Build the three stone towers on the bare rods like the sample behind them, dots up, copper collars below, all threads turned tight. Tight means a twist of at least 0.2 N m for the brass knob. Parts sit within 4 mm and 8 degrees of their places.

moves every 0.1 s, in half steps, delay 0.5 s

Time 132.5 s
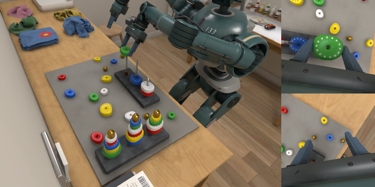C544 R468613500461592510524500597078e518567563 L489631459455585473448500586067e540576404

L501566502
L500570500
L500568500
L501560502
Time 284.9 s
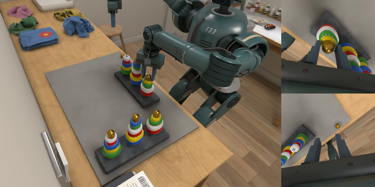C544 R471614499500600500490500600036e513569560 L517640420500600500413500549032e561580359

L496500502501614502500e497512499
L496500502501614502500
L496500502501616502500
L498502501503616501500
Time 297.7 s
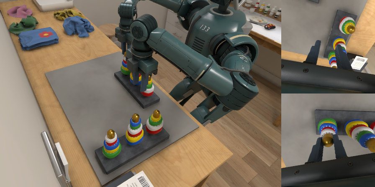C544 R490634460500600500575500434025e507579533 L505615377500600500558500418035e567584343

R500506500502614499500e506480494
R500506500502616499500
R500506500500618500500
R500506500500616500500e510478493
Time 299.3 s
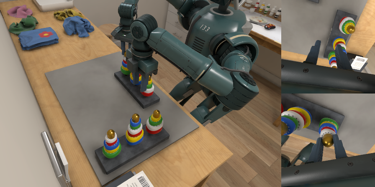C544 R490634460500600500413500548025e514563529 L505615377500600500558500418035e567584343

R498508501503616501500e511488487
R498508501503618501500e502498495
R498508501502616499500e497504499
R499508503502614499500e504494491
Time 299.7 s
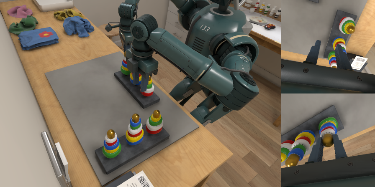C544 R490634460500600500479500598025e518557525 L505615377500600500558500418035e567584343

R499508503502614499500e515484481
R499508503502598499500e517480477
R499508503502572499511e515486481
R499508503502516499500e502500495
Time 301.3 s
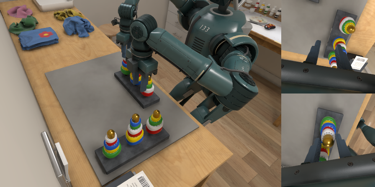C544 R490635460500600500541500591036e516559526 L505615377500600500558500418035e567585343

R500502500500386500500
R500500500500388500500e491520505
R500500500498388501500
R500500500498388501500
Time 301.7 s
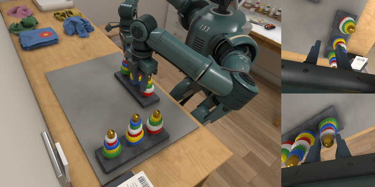C544 R490634460500600500459500591036e513565529 L505615377500600500558500418035e567584343

R500500500500386500500
R500500500500386500500e493518504
R500500500499388498500
R500500500500388500500
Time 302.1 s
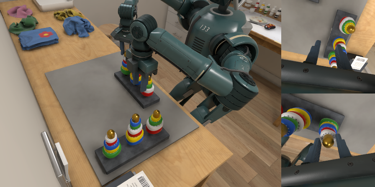C544 R490635460500600500405500531036e510570531 L505615377500600500558500418035e567585343

R500500500500386500500
R500500500500386500500e496514500
R500500500500386500500
R500500500500388500500
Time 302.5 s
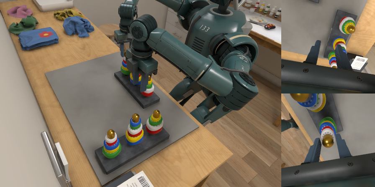C544 R490635460500600500414500450036e508575532 L505615377500600500558500418035e567585343

R500502500500388500500
R499500498500388500500
R500500500500390500500e497510499
R502500499500406500500
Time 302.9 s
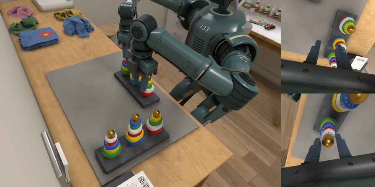C544 R490635460500600500480500402036e507579533 L505615377500600500558500418035e567585343

R500500500500426500500
R500500500500458500500
R500500500500484500500
hold
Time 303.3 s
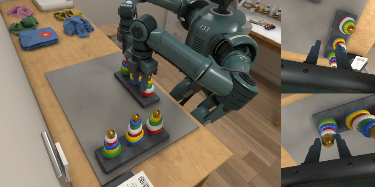C544 R490635460500600500559500419036e506583533 L505615377500600500558500418035e567585343

hold
R500500500500530500465
R500500500500560500500
R500500500500586500500e504486503
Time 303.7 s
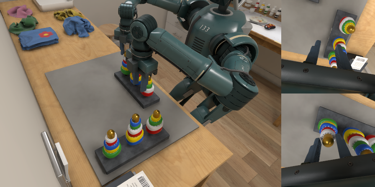C544 R490635460500600500592500461036e505584533 L505615377500600500558500418035e567585343

R500500500500602500500
R500500500500610500500
R500500500500614500500e504484500
R500500500500614500500
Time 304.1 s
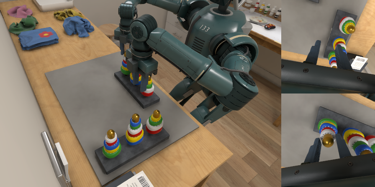C544 R490635460500600500589500455036e505584533 L505615377500600500558500418035e567585343

R500502500500614500500
R502502499500612500500e507478496
R502502499502612499500
R502502499502612499500
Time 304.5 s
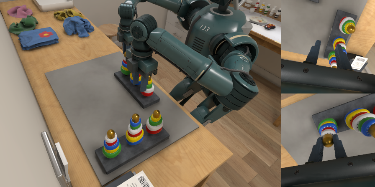C544 R490635460500600500538500408024e506582533 L505615377500600500558500418035e567584343

R502502499500614500500
R499502498500612500500e507480496
R499502498500614500500
R499502498500614500500
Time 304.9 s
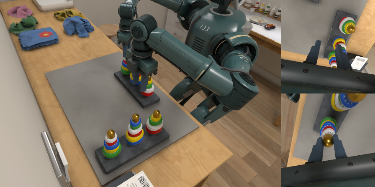C544 R490635460500600500457500410024e507578533 L505615377500600500558500418035e567585343

R499502498500614500500e510476493
R499502498500612500500
R499502498500612500500
R499502498502612499500e512474489
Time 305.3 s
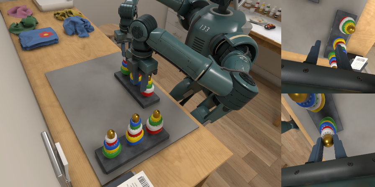C544 R490635460500600500404500471024e509574532 L505615377500600500558500418035e567584343

R499502498502614499500
R497502499500614500500
R497502499500614500500
R498502501500614500500e518470483
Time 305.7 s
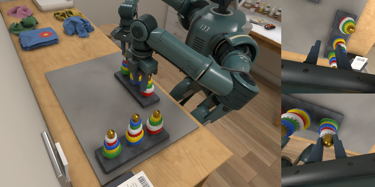C544 R490635460500600500415500552024e511569531 L505615377500600500558500418035e567584343

R498502501501612502500
R498502501503612501500
R498502501502614499500
R498502501502614499500
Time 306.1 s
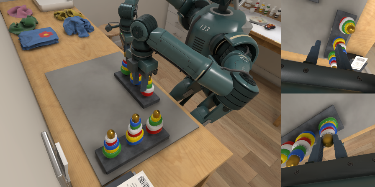C544 R490635460500600500481500598024e513563529 L505615377500600500558500418035e567584343

R498502501502610499500
R499502503502594499500
R499502503502568499511
R499502503502514499500
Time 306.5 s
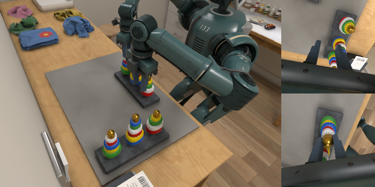C544 R490635460500600500560500580024e517557525 L505615377500600500558500418035e567585343

R500502500502458499500
R500500500500418500500
R500500500500396500500
R500500500500388500500
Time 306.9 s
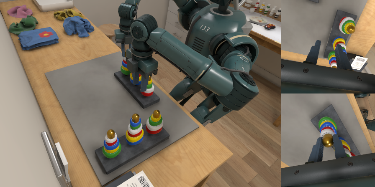C544 R490635460500600499599500514024e521552522 L505615377500600500558500418035e567585343

R499500498500388500500e482524517
R500500500500386500500
R500500500499386498500
R500500500499386498500
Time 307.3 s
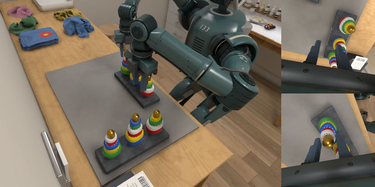C544 R490635460500600500594500533035e520554523 L505615377500600500558500418035e567585343

R499500498498388501500
R502500499498386501500
R500500500500388500500e491520509
R500500500500386500500
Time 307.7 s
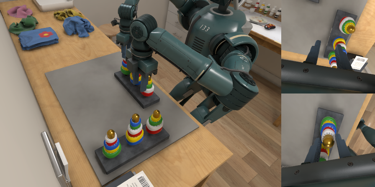C544 R490635460500600500539500592035e516559526 L505615377500600500558500418035e567584343

R500500500500388500500
R500500500499388498500
R500500500499386498500
R500500500498386501500e492518506
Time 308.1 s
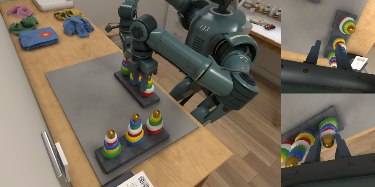C544 R490635460500600500458500591035e512566530 L505615377500600500558500418035e567584343

R500500500498388501500
R500500500500388500500
R500502500500388500500
R500500500500386500500
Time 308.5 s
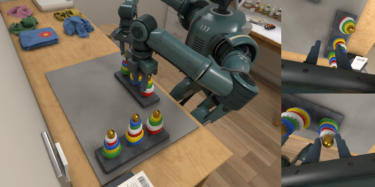C544 R490635460500600500405500530035e510571531 L505615377500600500558500418035e567585343

R500500500500386500500e496514502
R500500500500388500500
R500500500500386500500
R500500500499386498500
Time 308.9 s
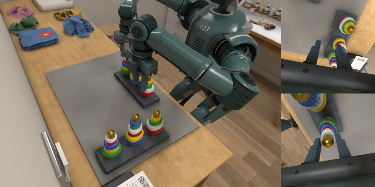C544 R490635460500600500414500449035e508576532 L505615377500600500558500418035e567584343

R500500500500388500500e496514500
R500500500498386501500
R500500500498390501500
R500500500500406500500
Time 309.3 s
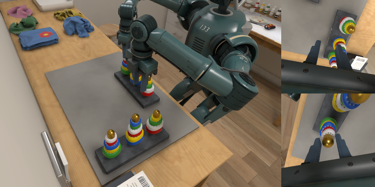C544 R490635460500600500480500402035e507579533 L505615377500600500558500418035e567585343

R501500497500426500500
R502500499500458500500
hold
R500500500
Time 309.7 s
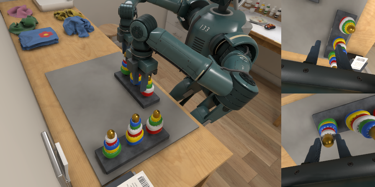C544 R490635460500600500560500420035e506583533 L505615377500600500558500418035e567584343

hold
R500500500500504500465
R500500500500528500500e502492499
R500500500500556500500
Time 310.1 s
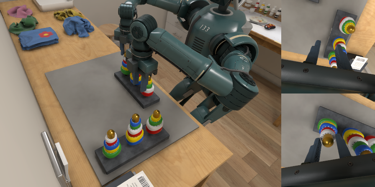C544 R490635460500600500593500462035e505586533 L505615377500600500558500418035e567584343

R500500500502584499500
R500500500502602499500e504482500
R500500500500612500500
R500500500500614500500
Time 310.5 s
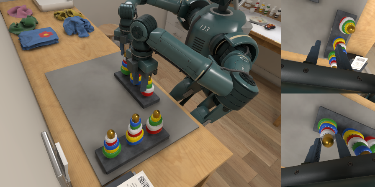C544 R490635460500600500593500462032e505586533 L505615377500600500558500418035e567584343

R500500500500612500500
R500500500502612499500e505482497
R500500500502612499500
R500500500502614499500
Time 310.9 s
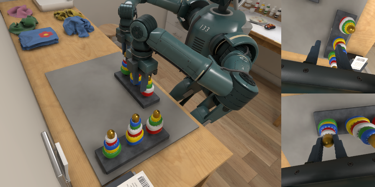C544 R490635460500600500558500418025e506583533 L505615377500600500558500418035e567584343

R500500500500614500500e507478496
R500500500503612501500
R499502498503614501500
R499502498500614500500
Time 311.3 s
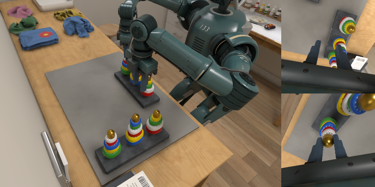C544 R490635460500600500478500403025e507580533 L505615377500600500558500418035e567584343

R499502498500614500500e509476495
R499502498500614500500
R499502498500614500500
R499502498500612500500
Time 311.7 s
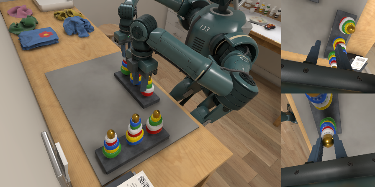C544 R490635460500600500413500451025e508575532 L505615377500600500558500418035e567585343

R499502498502612499500e512474489
R499502498502614499500
R499502498500612500500
R498502501501612502500
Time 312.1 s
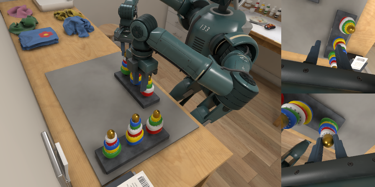C544 R490635460500600500405500532025e510571531 L505615377500600500558500418035e567584343

R498502501501614502500e517470484
R498502501502614499500
R498502501502614499500
R498502501503612501500
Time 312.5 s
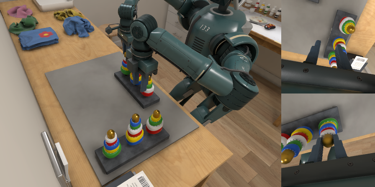C544 R490635460500600500461500592025e512566529 L505615377500600500558500418035e567584343

R498502501503612501500
R498502501503612501500e525468475
R498502501502594499500
R499502503502568499510
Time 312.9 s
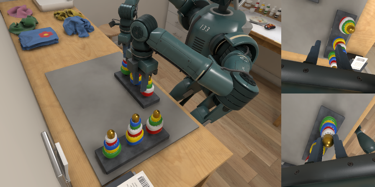C544 R490635460500600500542500591025e515560527 L505615377500600500558500418035e567584343

R499502503500514500500
R500502500500458500500
R502500499500416500500
R500498500500396500500
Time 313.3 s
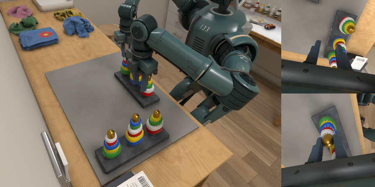C544 R490635460500600500595500530025e520554523 L505615377500600500558500418035e567584343

R500500500500390500500
R499500498500388500500
R499500498500388500500
R500500500500386500500
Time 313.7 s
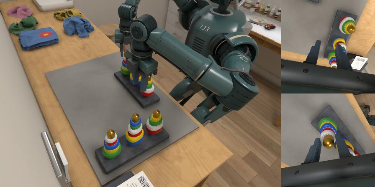C544 R490635460500600500599500517035e521553522 L505615377500600500558500418035e567584343

R500500500499386498500e487524514
R500500500499386498500
R500500500498388501500
R500500500498388501500
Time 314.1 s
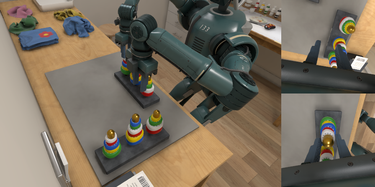C544 R490635460500600500557500582035e516559526 L505615377500600500558500418035e567584343

R500500500500388500500
R500502500500386500500e491520505
R500500500500386500500
R502500499500386500500
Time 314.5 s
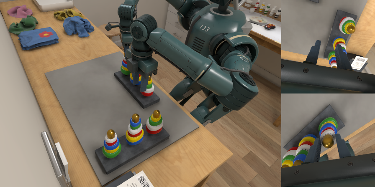C544 R490635460500600500477500597035e513565529 L505615377500600500558500418035e567585343

R500500500499388498500
R500500500499388498500
R500500500498386501500e493518504
R500500500498386501500
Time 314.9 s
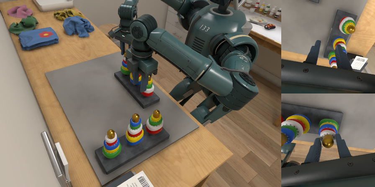C544 R490635460500600500412500548035e510570531 L505615377500600500558500418035e567585343

R500500500500386500500
R500502500500386500500
R500500500500388500500e496514500
R500500500500388500500
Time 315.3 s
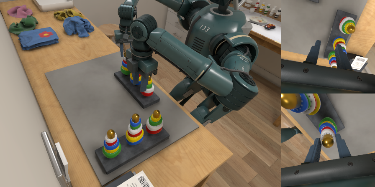C544 R490635460500600500405500467035e508575532 L505615377500600500558500418035e567585343

R500500500500386500500
R500500500500386500500
R500500500500386500500e497512499
R502500499500390500500
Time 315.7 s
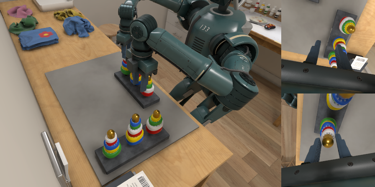C544 R490635460500600500462500408035e507580533 L505615377500600500558500418035e567584343

R500500500500406500500
R500500500500428500500
R500500500500458500500
hold
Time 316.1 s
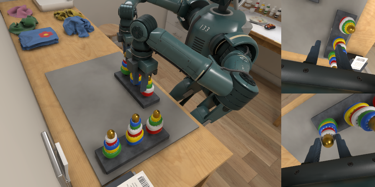C544 R490635460500600500542500409035e506583533 L505615377500600500558500418035e567584343

R500500500500498500500
hold
R500500500500504500465
R500500500500528500500
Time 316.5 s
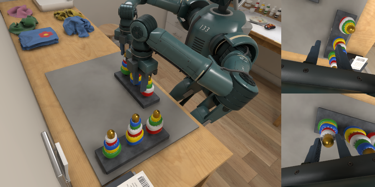C544 R490635460500600500591500458035e505585533 L505615377500600500558500418035e567585343

R500500500500556500500e503488501
R500500500500584500500
R500500500500602500500
R500500500500612500500
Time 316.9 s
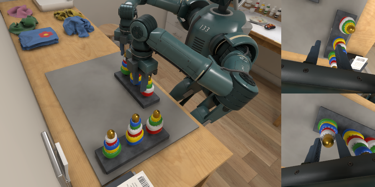C544 R490635460500600500593500463035e505586533 L505615377500600500558500418035e567585343

R500500500500614500500e504482500
R500500500500614500500
R500500500500612500500
R500500500500612500500e505482497
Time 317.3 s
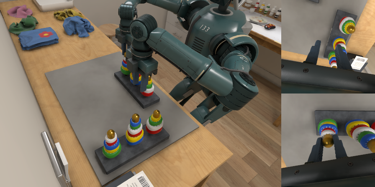C544 R490635460500600500566500425025e506584533 L505615377500600500558500418035e567584343

R500500500502612499500
R500502500502614499500
R500502500500614500500e507480496
R500502500500614500500
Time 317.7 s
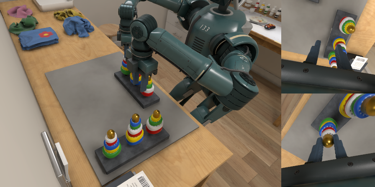C544 R490635460500600500488500401025e506581533 L505615377500600500558500418035e567584343

R500502500502614499500
R500502500502612499500
R500502500500612500500e510474493
R500502500500614500500
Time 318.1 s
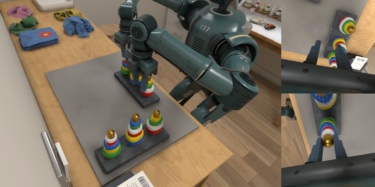C544 R490635460500600500419500442025e507577533 L505615377500600500558500418035e567584343

R500502500500614500500
R500502500502614499500
R500502500502612499500
R500502500500614500500e514472488
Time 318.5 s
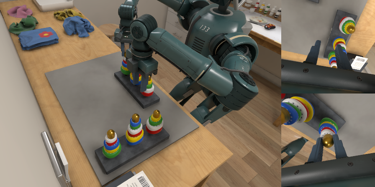C544 R490635460500600500402500522025e509573532 L505615377500600500558500418035e567585343

R500502500500614500500
R500502500502612499500
R498502501502612499500
R498502501503612501500
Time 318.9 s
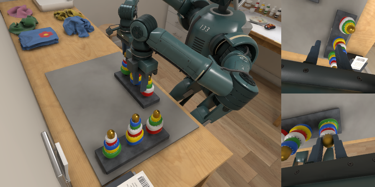C544 R490635460500600500451500587025e511568530 L505615377500600500558500418035e567585343

R498502501503612501500e520468478
R498502501502614499500
R498502501502610499500
R498502501502596499500
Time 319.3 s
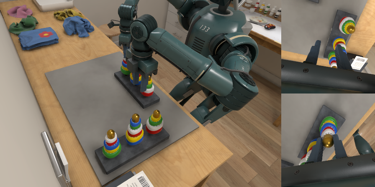C544 R490635460500600499532500595025e514562528 L505615377500600500558500418035e567585343

R498502501502568499510
R498502501500512500500
R500500500500456500500
R503500501500416500500
